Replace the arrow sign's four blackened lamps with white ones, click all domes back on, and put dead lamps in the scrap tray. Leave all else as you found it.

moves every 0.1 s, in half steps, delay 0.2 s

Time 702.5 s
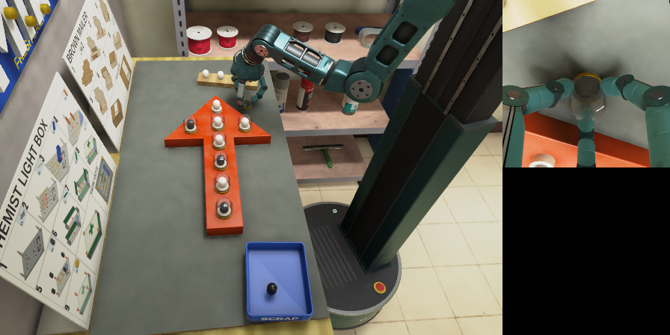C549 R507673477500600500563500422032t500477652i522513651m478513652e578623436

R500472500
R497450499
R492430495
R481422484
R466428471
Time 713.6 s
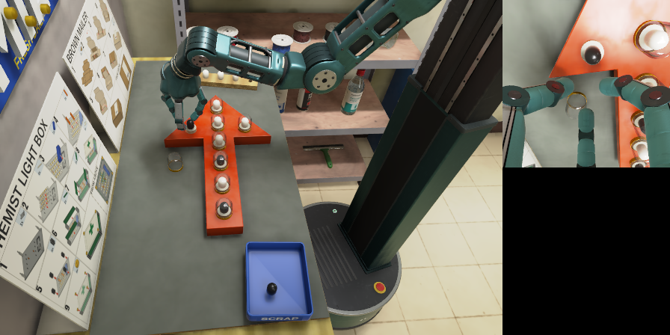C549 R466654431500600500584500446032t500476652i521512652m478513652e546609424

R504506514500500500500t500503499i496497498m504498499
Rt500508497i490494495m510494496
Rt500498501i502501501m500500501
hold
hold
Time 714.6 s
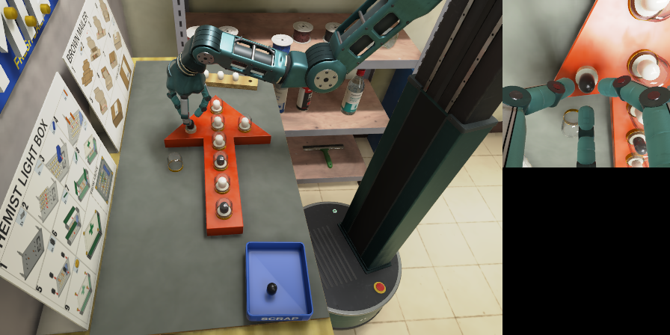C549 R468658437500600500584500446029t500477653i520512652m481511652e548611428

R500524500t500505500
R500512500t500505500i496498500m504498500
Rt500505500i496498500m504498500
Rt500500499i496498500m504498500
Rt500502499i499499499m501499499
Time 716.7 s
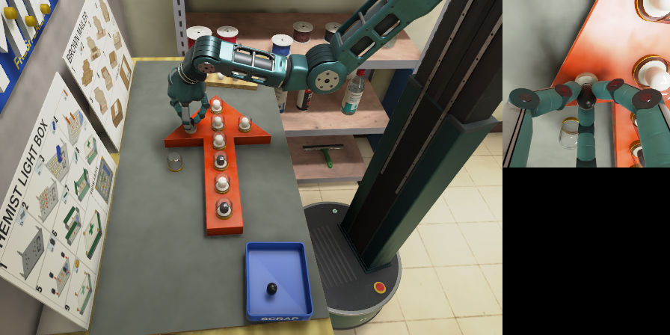C549 R468662437500600500584500446015t500485652i514508652m486508652e549611428

R519456465499490498500
R534468441501482497500
R546484422502476499500
R552494409500474500500
R554498408499472498500
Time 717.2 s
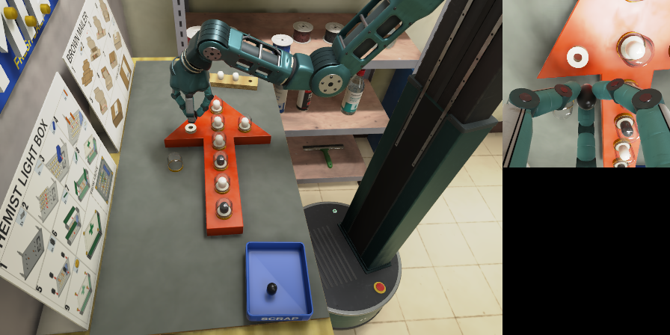C549 R474651428500600500590500455015t500485652i514508652m486508652e554614423

R552500409499472498500
R552502409499472498500
R552502409500472500500
R553500407500474500500
R553500407499474498500
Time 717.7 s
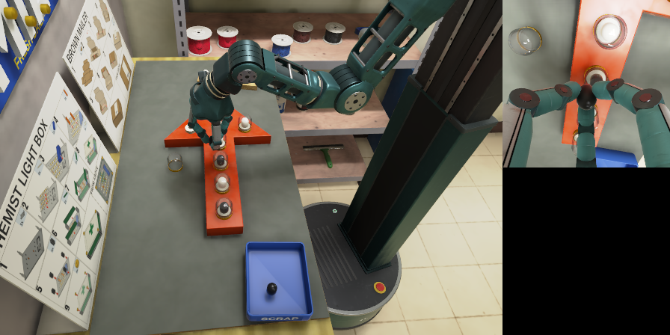C549 R487650405500600501598500478015t500485652i514508652m486508652e563618418

R554500408497472499500
R552500409497472499500
R552500409499472498500
R551500408499472498500
R551500408500472500500
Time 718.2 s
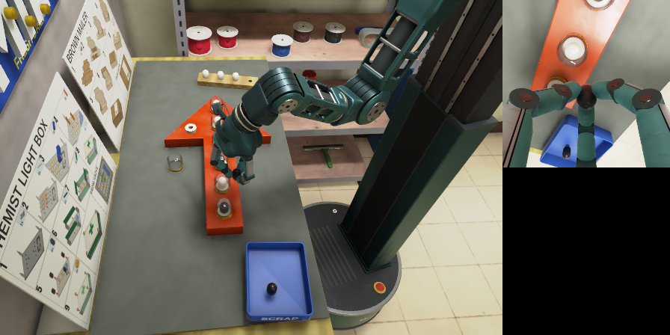C549 R502650379499600500600501504015t500485652i514508652m486508652e571620412

R553500407500474500500
R554500408499474498500
R553504411497472499500
R548520417497474499500
R541536428499478498500
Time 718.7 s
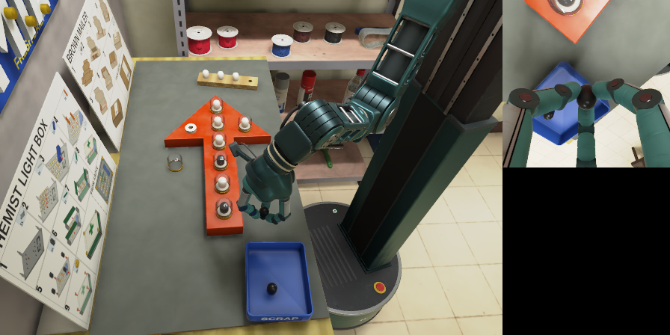C549 R518651351500600501595500533015t500485652i514508652m486508652e575619401

R528558450500484500500
R516572472498492501500
R507570489
R502558499t500513494i485491492m515490491
R499540503t500504498i495497497m505497497
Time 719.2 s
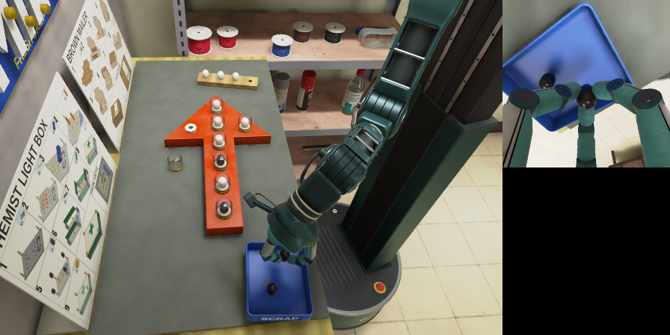C549 R526665336500600501588500547015t500485652i514508652m486508652e578618399

R498524501t500499500i501500500m499500500
Rt500499500
R500502500t500499500i501501500m499501500
Rt500498500i502501500m498501500
Rt500495500i504502500m496502500
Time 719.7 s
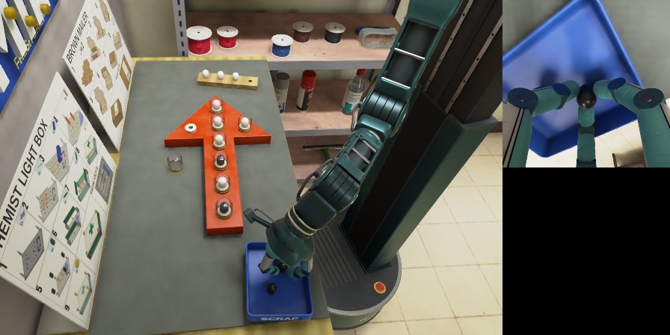C549 R526672336500600500589500547019t500483653i516509652m485509652e578619400

Rt500495500i504502500m496502500
hold
R500498500
R500486500
R500472500
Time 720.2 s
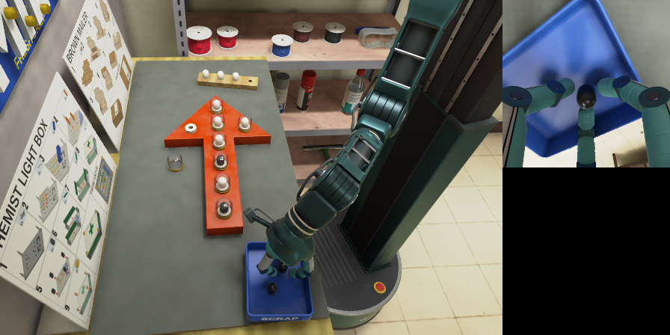C549 R526672336500600500589500546029t500477653i520511652m480511652e578619400

R499450503
R500434507
R496432524500506500500
R492442547502514499500
R488462576502522499500
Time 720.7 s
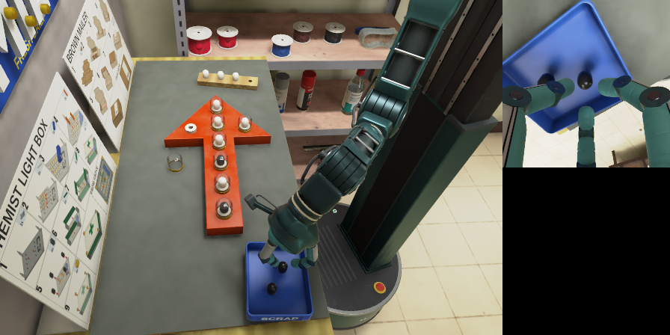C549 R526660337499600500589501546030t500477653i520512652m480511652e578618399

R483480595500528500500
R482494605500532500500
R483498606502532499500
R483500606502532499500
R482502605502532499500
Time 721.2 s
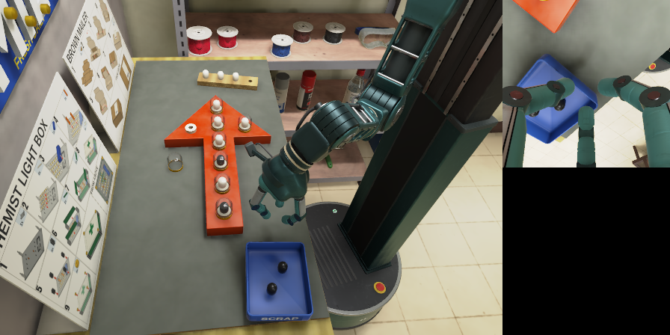C549 R522653361500600499597501523030t500477653i520512652m480511652e580622409

R482502605502532499500
R481500608503532501500
R481500608503532501500
R483500606500532500500
R482500605500532500500
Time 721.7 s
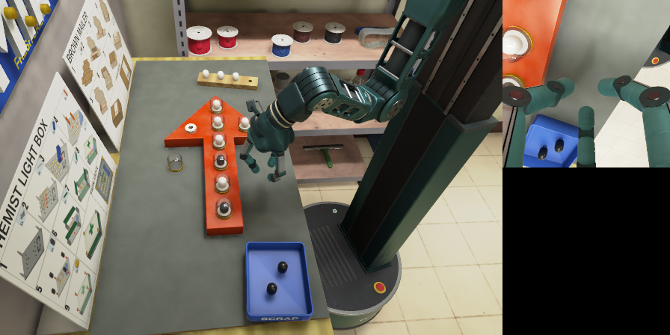C549 R517653391500600500600500492030t500477653i520512652m480511652e585624420

R482500605503530501500
R482500605503530501500
R482500605503532501500
R481500608503532501500
R481500608502532499500
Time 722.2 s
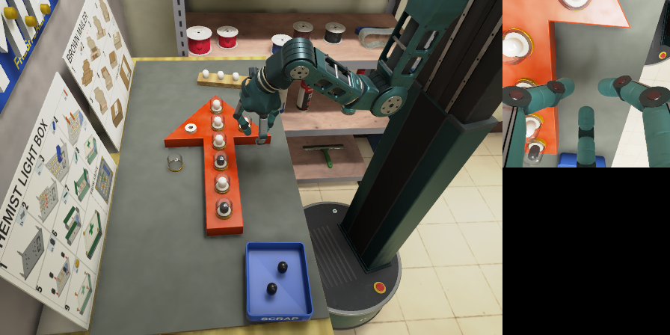C549 R513653420500600499593500463030t500477653i520512652m480511652e587625425

R480500606500532500500
R480500606501532502500
R480500606503532501500
R482500605503532501500
R482500605503532501500
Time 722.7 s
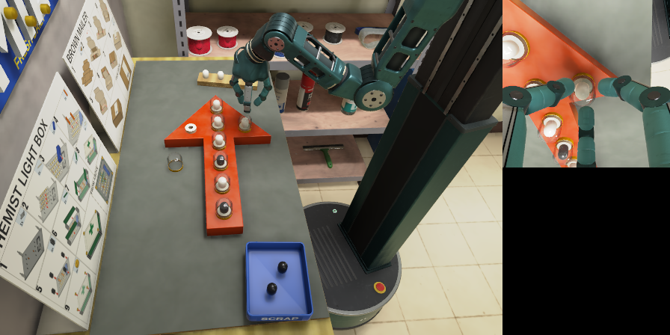C549 R508653450500600499577499436030t500477653i520512652m480511652e581624429

R482500605502532499500
R480498606502532499500
R481498608503530501500
R483502606501530502500
R483506602501532502500
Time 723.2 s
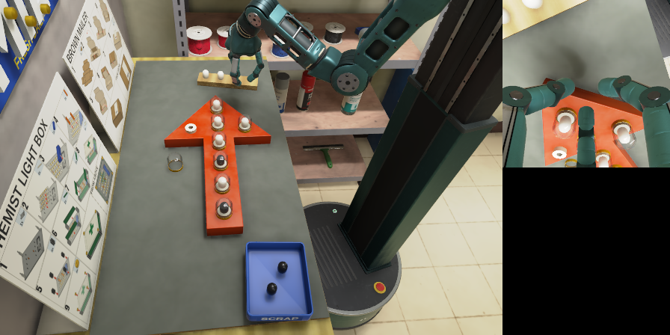C549 R503653479500600499554499416030t500477653i520512652m480511652e570620439

R484516589502528499500
R489526570502520499500
R492530540503512501500
R496526517
R499514503501502502500
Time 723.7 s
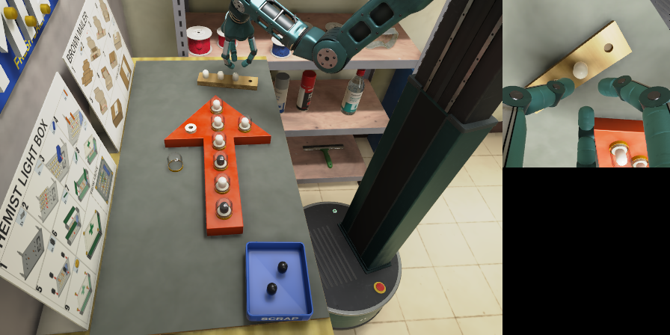C549 R499657503501600499532499405030t500477653i520512652m480511652e559613451

R500504500
hold
hold
hold
hold
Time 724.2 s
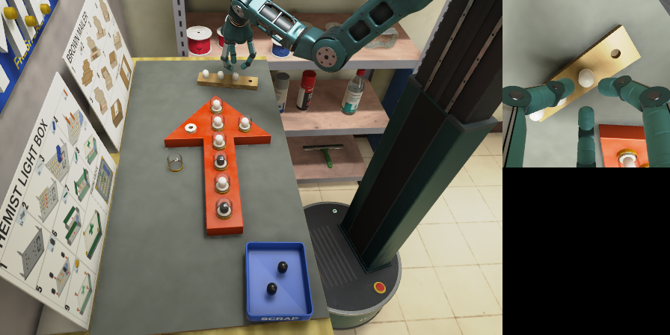C549 R499660504500600500531500405030t500477653i520512652m480511652e559613452

hold
R499500498
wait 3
R500510500
R502520499
R502534499
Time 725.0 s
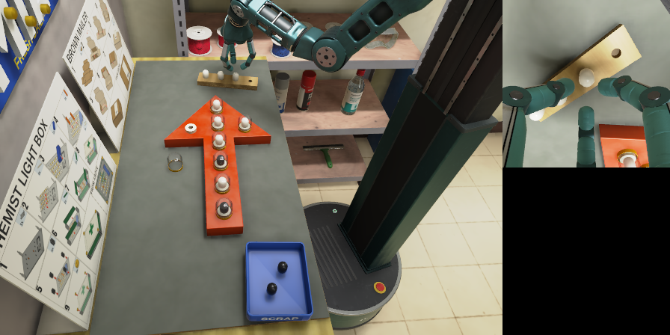C549 R498661504500600500531500405030t500477653i520512652m480511652e559613452

R500540500t500504499i498499500m502499500
R500536500t500506499i496498500m504498500
R499526498t500505500
Rt500504500i496498500m504498500
R502502499t500504500i496498500m504498500
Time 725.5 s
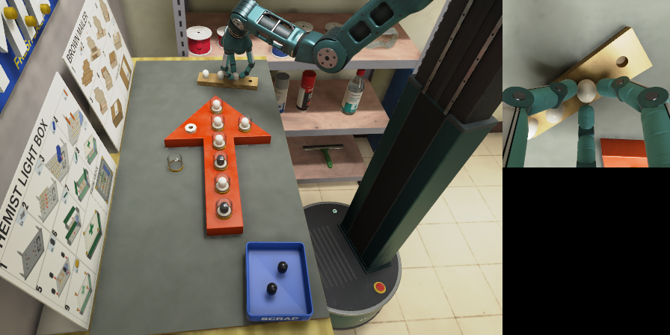C549 R499669504500600500531500405023t500481652i518510652m482510652e559613452

Rt500500501i498499500m504498500
Rt500499500i501500500m502499500
R500502500t500509495i489494494m510494494
Rt500518490i479488487m519489487
Ri479488487m519489487
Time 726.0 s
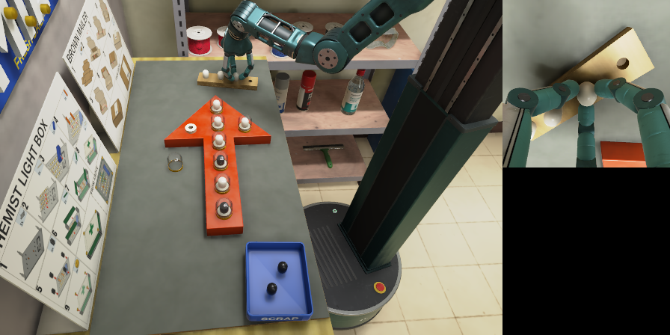C549 R499670504500600500531500405019t500482653i516509653m486508653e560613451

Rt500516492
R500496500i480488488m518490489
R500486500i480488488
R500472500i480488488
R498450497
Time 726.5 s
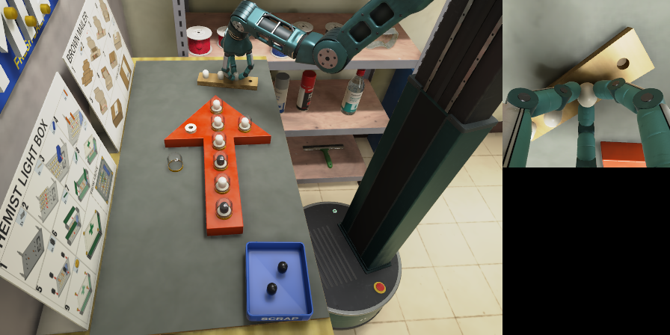C549 R499669504500600500531500405015t500485651i515509652m487507651e560613452

R495432491500498500500
R489428474500492500500
R479436454499486498500t500518491i477486486m520488487
R470456432499480498500t500520489i475485483m523487484
R461476414500474500500t500522488i473483481m525485482
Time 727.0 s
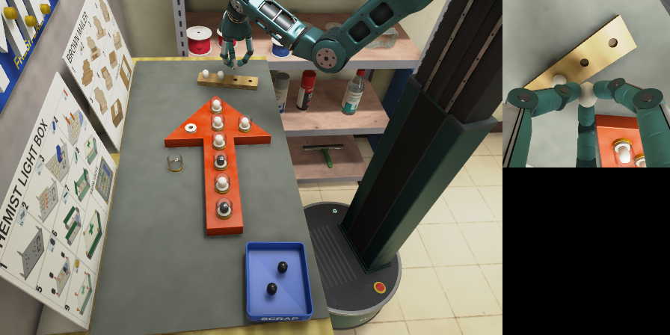C549 R497654500499600500535500406015t500485651i515509652m487507651e559613451

R457492402500470500500t500517492i479487487m519489488
R456500401500470500500t500515492i480487487m518490489
R456500401500472500500i480487487
R456500401500472500500i480487488
R457500402498470501500
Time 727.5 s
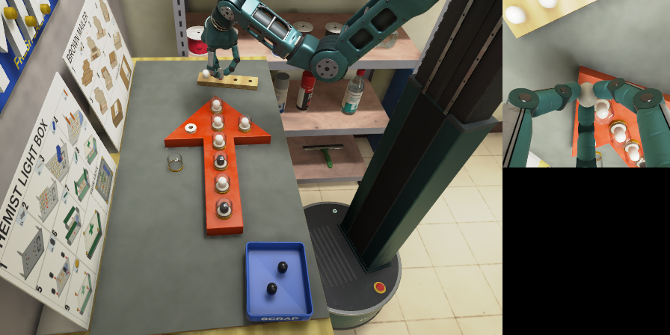C549 R486650475500600501557501418015t500485652i515508652m487507651e556614442

R457500402497470499500i480487488
R457504402497470499500i480487487
R457508407500472500500i480487487
R464520421500476500500t500517491i479486486m519489488
R472530440498482501500t500515492i480487487m518490489
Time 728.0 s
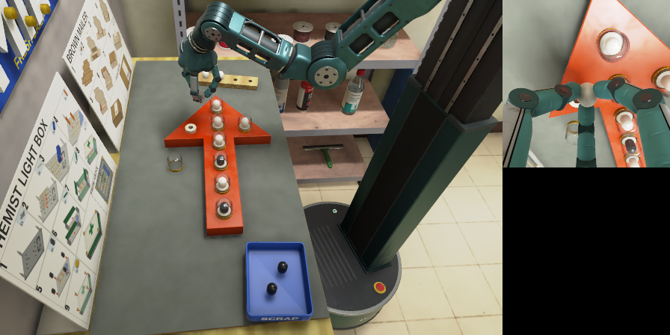C549 R473650448500600500578500437015t500485652i515509652m487507651e551612433

R485532467498490501500t500518491i478485485m520488487
R495528489t500516491i479486486m519489488
R502516499t500515492i480487487m518490489
Ri480487487
R500500500i480487487
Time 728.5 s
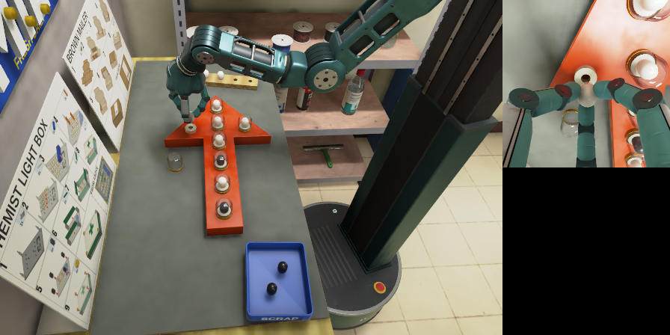C549 R468658437501600500585500447015t500485652i515509652m487507651e548611428

Ri480487487
Ri480486487
R497510499i480486487
R497518499i480486487
R497518499i480486487
R500516500i480486487
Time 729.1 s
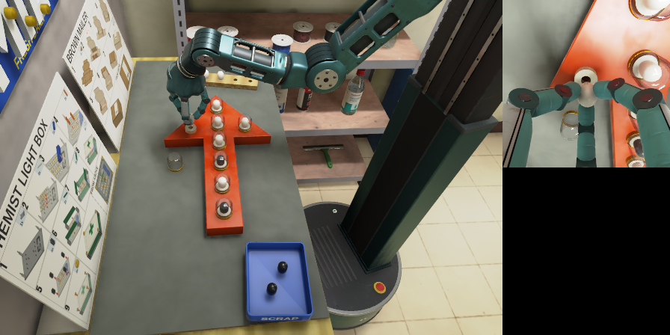C549 R468659437501600500584500446015t500485652i515509652m487507651e548611428

R500514500i480486487
R500512500i480486487
R500508500i480486487
Ri480486487
Ri480486487
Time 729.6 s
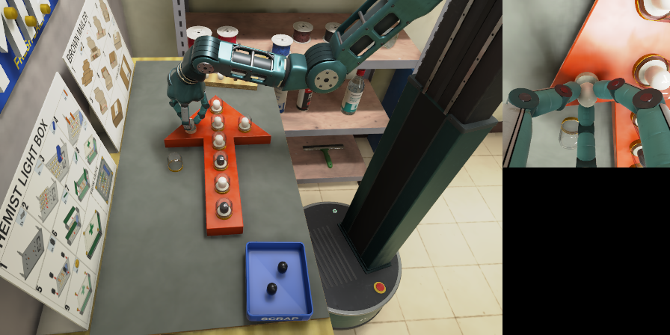C549 R468663437501600500584500446015t500485652i515509652m487507651e548611428

Ri480486487
Rt501516491i480485486
R500506500t501517491i479485486m519489489
R500512500i479485486m519489488
R502516499i479485486
R502522499500500500500t501519489i476483483m522487485
R500528500t501521488i474482481m524486483
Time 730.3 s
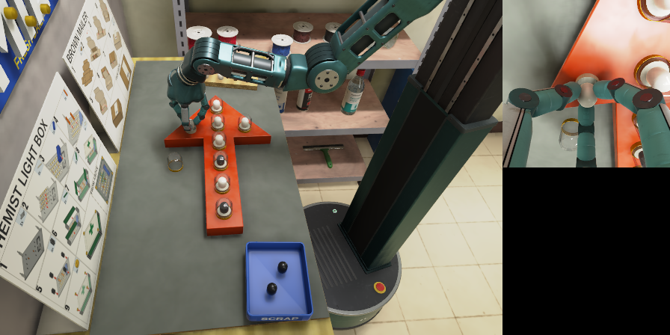C549 R468664437500600500584500446015t500485652i515508652m487507651e548611428

R502534499t501523486i471481478m527485481
Rm528484480
Ri471483479
hold
hold
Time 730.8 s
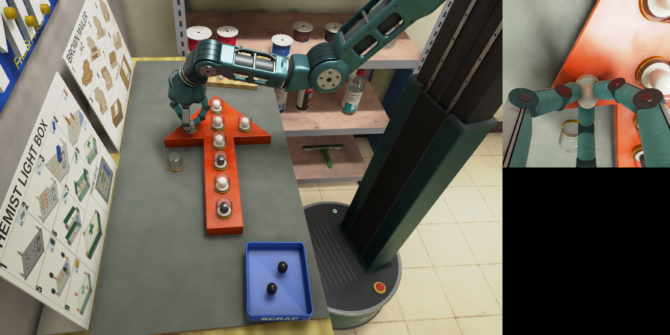C549 R468665437498600500584502447014t500486651i514508651m487507651e549611428

R502514499t500512494i484491491m515491491
R502502499t500500501i499500500m501500500
R500500500t500499500i501500500m499500500
Ri501500500m499501500
R502500499t500498499i500500499m499501499
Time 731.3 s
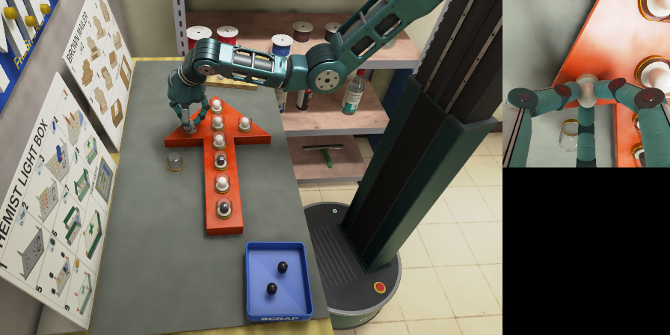C549 R468664437500600500584500446017t500484652i516509652m486508651e549611428

Rt500498499i501501499m498501499
Rt500490500i508504500m491505500
Rt500484501i511506501m488507502
Rt500488501i509505501
Rt500495501
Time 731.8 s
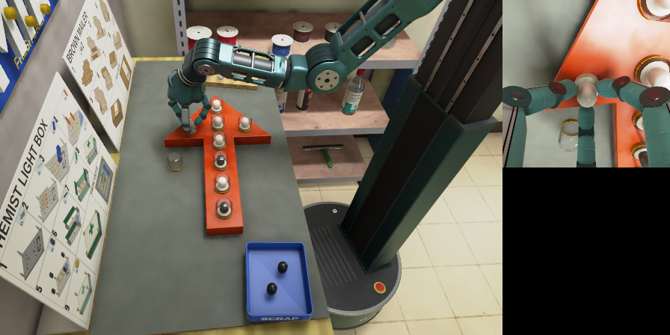C549 R468664437500600500584500446030t500477651i521512651m481511651e549611428

R500494500
R500484500
R501470497
R498460492
R492462475
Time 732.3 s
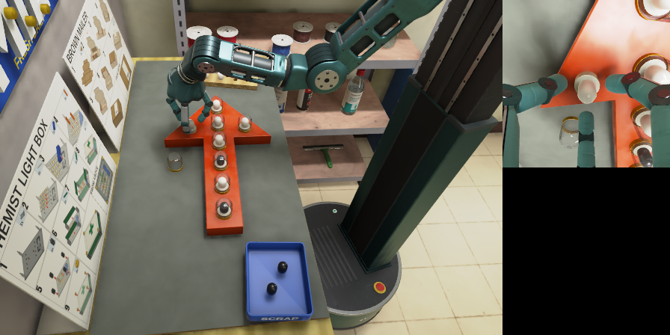C549 R468661437500600500584500446046t500468653i527516652m473515653e549611428

R486470450
R479482428
R474494412
R476510414
R479522428500502500500
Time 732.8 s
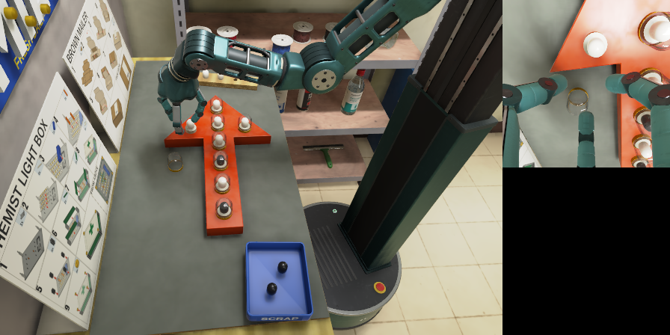C549 R464654424500600500584500446046t500468653i527516652m473515653e545608423

R487526452
R493526476
R498520492
hold
hold
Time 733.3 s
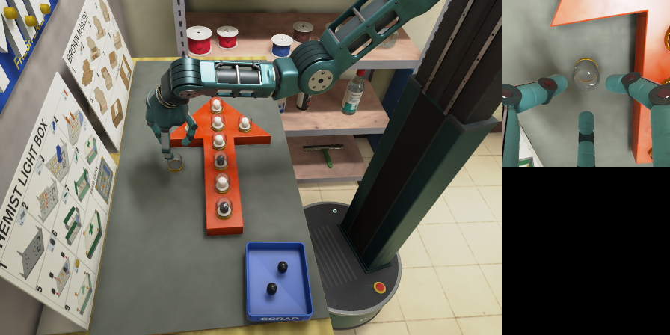C549 R460660410500600500584500446046t500468653i527516652m473515653e539602415

hold
R500512500
R500526500
R498542501
R500552500t500503500i498499500m503498500
R501546502t500506500i496498500m505497500
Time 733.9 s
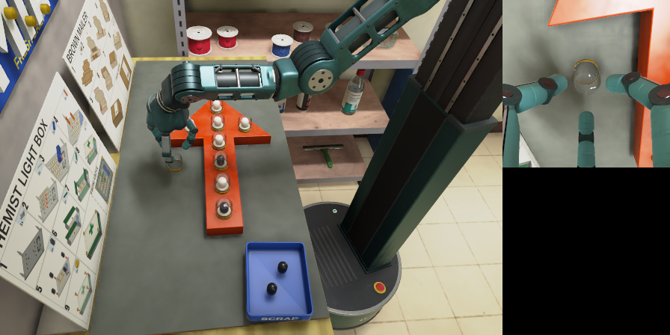C549 R460663410500600500584500446046t500468653i527516652m473515653e539602415

R500532500
R500516500t500506500i496498500m505497500
Rt500506500i496498500m505497500
Rt500501500i499500500m501499500
Rt500507497i491495497m509495496
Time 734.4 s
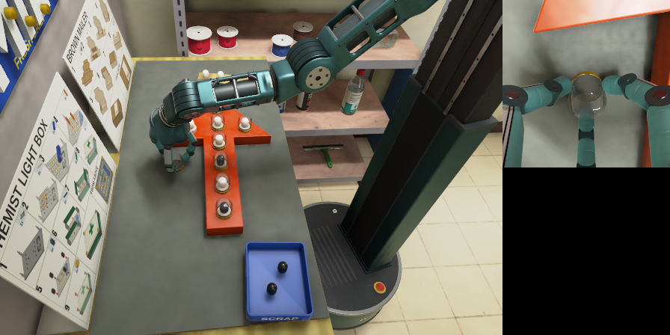C549 R460673410500600500584500446036t500474653i524514652m478513653e538601415

Rt500513494i483490492m517490491
Rt500518491i478487488m522487487
Rt500517492i479488489
hold
R500498500
R500486500
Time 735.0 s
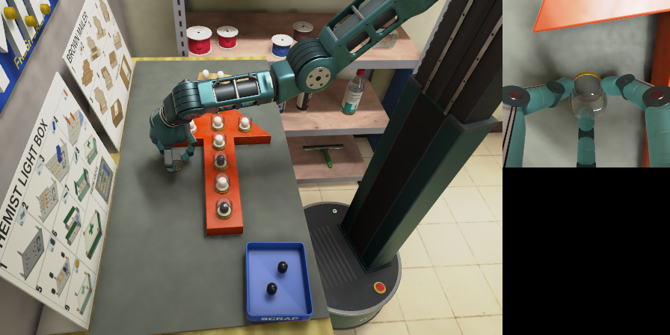C549 R460673410500600500584500446032t500477652i522513652m480512652e538601415

R500472500
R501450502
R502430508
R507424524
R513428544
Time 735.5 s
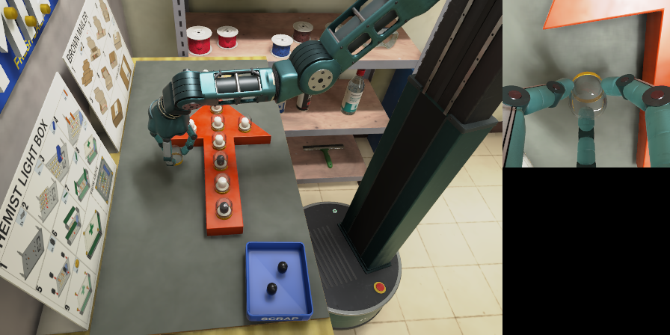C549 R460665411500600500584500446032t500477652i522513652m480512652e539602415

R520450567
R524474586
R526494588500498500500
R521506576
R515512552
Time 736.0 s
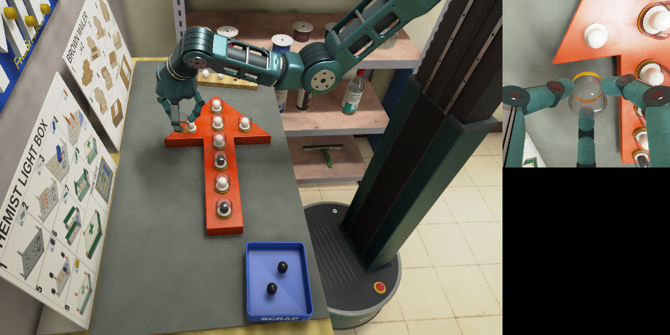C549 R465651427500600500584500446032t500477652i522513652m480512652e544607422

R511514529
R503510512
hold
hold
hold
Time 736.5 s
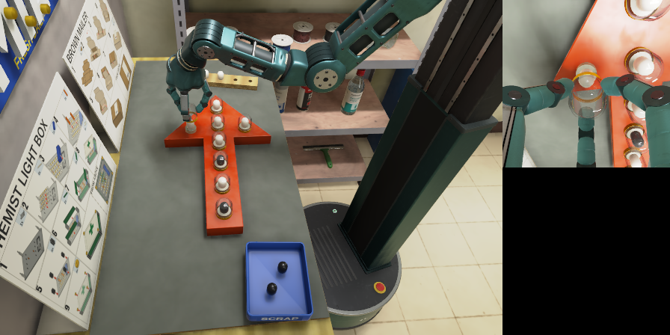C549 R468654437500600500585500447032t500477652i522513652m480512652e548610428

R499510498
R499522498
R499532498
R499534498
R500528500
R500518500
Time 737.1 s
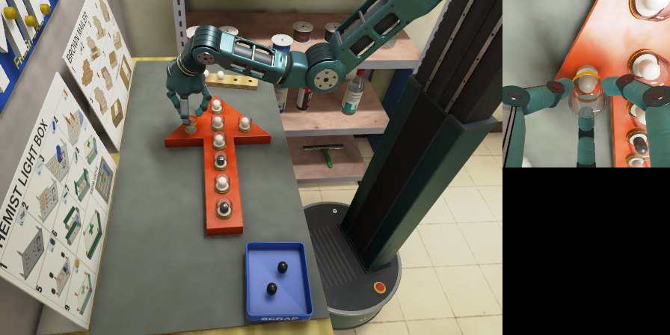C549 R468658437500600500584500446032t500477652i522513652m480512652e548611428

R500512500
R500512500
Rm521489489
hold
hold
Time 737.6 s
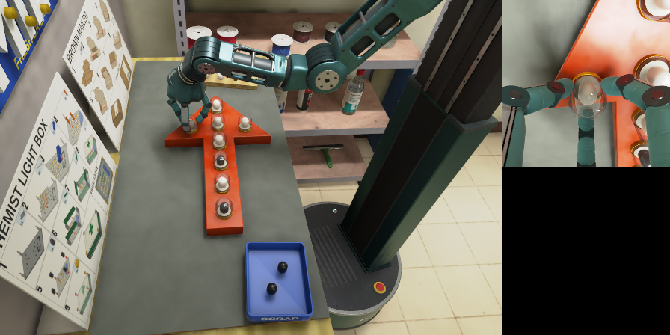C549 R468664437500600500584500446032t500477652i522513652m480512652e549611428

R500506500t500523488i471484482m529484482
R500514500t500524487i470483480m530483480
R500516500i469483480m531483480
R502520499i470483481m531483480
R502528499
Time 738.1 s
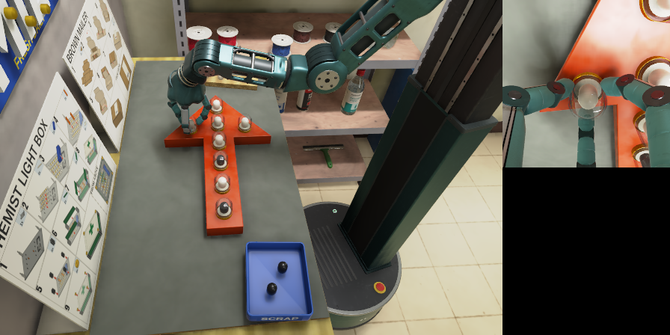C549 R468665437499600500584501447031t500477652i522513651m480512652e549611428

R502532499
R500532500
hold
hold
R500514500500500496500t500518491i477487488m524486486
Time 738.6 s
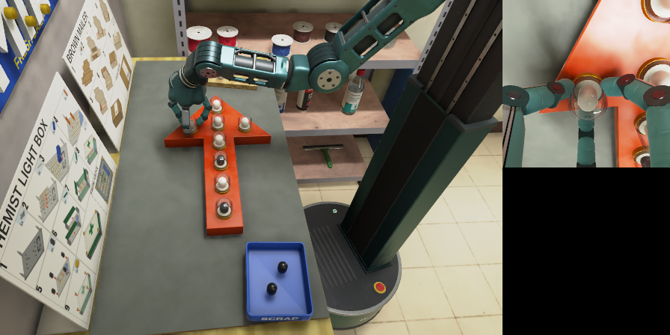C549 R468666437498600500585502447031t500478651i522513650m480512651e549611428

R502502499t500506498i491495497m509495497
R499500498t500500499i500500501m500500501
Rt500499500i501500500m499500500
Rt500499500i501500500m499501500
Rt500498500i501501499m499501499
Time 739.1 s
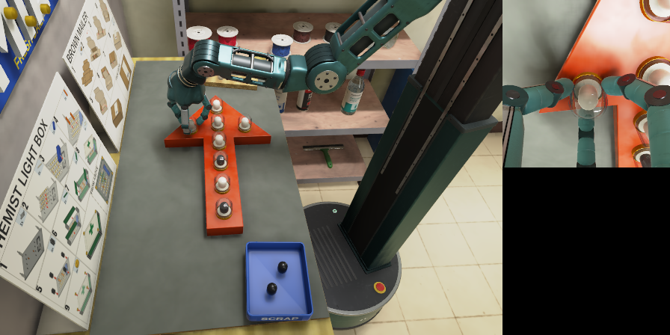C549 R468665437500600500584500447034t500476651i524514652m479512652e549611428

Rt500497499i502501499m497502499
Rt500497500
R500498500m498501500
R501486502t500500501
R503474501t500499501i501500501m498501501
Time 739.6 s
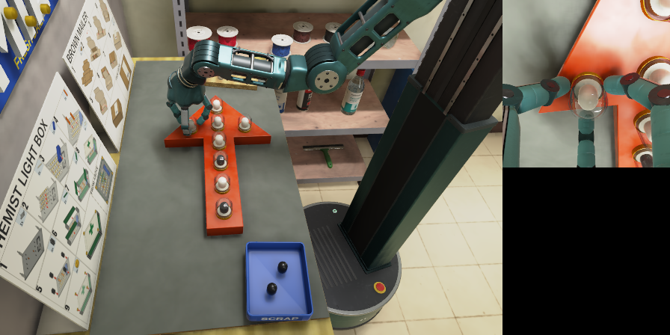C549 R468665437500600500585500447041t500471651i526515651m476514651e549611428

R502462496500498500500t500498501m498501501
R505454490500496500500m498501501
R520458471500486500500t500498500i501500501
R535470450499476498500m499501500
R546484437499470498500t500499500
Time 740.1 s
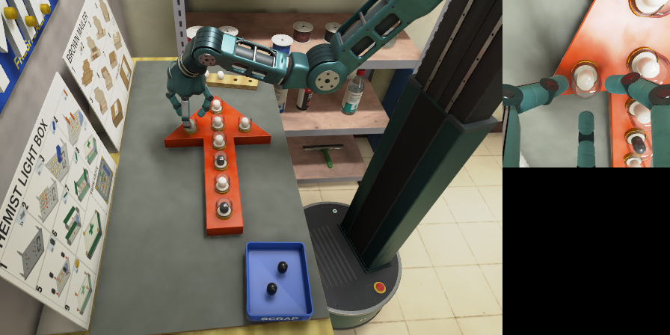C549 R469656435499600500586501449045t500470653i527515652m474515652e549611427

R549494430500466500500
R549500428500464500500
R549500430499466498500
R546500434499468498500
R541500440500470500500
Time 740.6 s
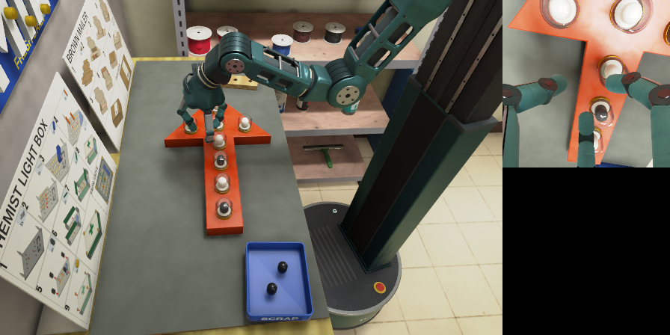C549 R483653415500600500598500480047t500469652i527516652m473516652e562618422

R531502455500478500500
R521502473499486498500
R509500488
hold
hold
